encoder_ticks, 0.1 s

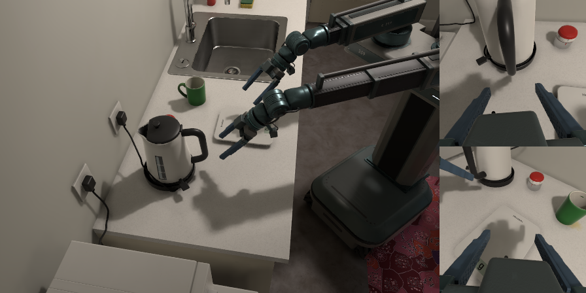R joints 11 0 32 0 -44 1, 648 -288 136, 71 -14 -69, -20 -98 0, 80. L joints -19 148 168 12 -49 -18, 864 -157 124, 56 -37 -74, -54 -84 0, 80. Torso joints 722. Camera 1278 501 1038, -34 -55 -76, -83 56 -4
2172,0,32,2044,1552,2055,80,1828,148,168,2188,1490,1841,80,722

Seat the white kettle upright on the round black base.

done
